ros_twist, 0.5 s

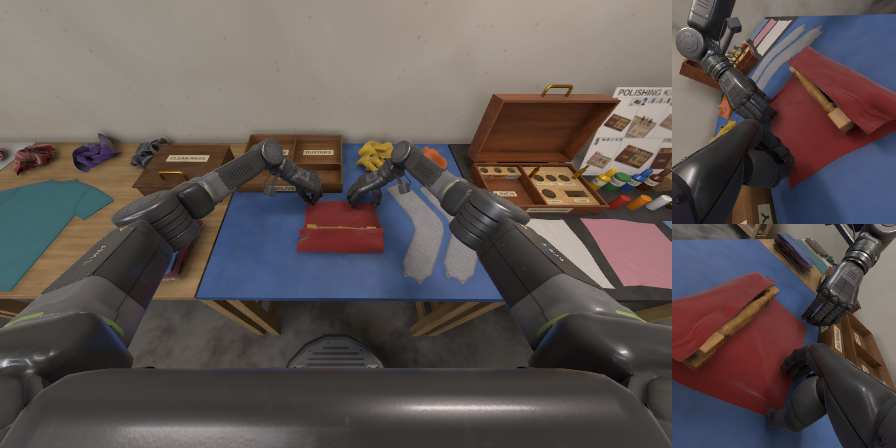R 579 -101 16, 0 -2 -100, 1 100 -2, 60, tips 15 9 124, 21 84 126, 4 84 125, -12 85 122, -27 87 109. L 573 85 40, 11 0 -99, 1 100 1, 0, tips 14 -43 124, 22 -51 126, 4 -51 125, -12 -51 122, -28 -53 109. Base. Head 0 54. Camera 68 0 624, 58 0 -82, 0 -100 0

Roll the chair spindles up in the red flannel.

right_twist: {linear: {x: 0.000, y: 0.000, z: -0.006}, angular: {x: 0.00, y: 0.00, z: 0.00}}
right_gripper: {position: 0.061}
right_thumb: {thumb_x: 0.000, thumb_y: 0.000, thumb_z: 0.000}
right_index: {index_x: 0.000, index_y: 0.002, index_z: -0.002}
right_middle: {middle_x: 0.002, middle_y: 0.002, middle_z: 0.002}
right_ring: {ring_x: 0.000, ring_y: 0.000, ring_z: 0.000}
right_little: {little_x: 0.000, little_y: 0.000, little_z: 0.000}
left_twist: {linear: {x: 0.001, y: 0.001, z: 0.000}, angular: {x: 0.00, y: 0.00, z: 0.00}}
left_gripper: {position: 0.000}
left_thumb: {thumb_x: 0.000, thumb_y: 0.000, thumb_z: 0.000}
left_index: {index_x: 0.002, index_y: -0.001, index_z: 0.000}
left_middle: {middle_x: 0.000, middle_y: 0.000, middle_z: 0.000}
left_ring: {ring_x: 0.000, ring_y: 0.000, ring_z: 0.000}
left_little: {little_x: 0.000, little_y: 0.000, little_z: 0.000}
cmd_vel: {linear: {x: 0.000, y: 0.000}, angular: {z: 0.000}}
head: {pan: 0.00, tilt: 0.00}
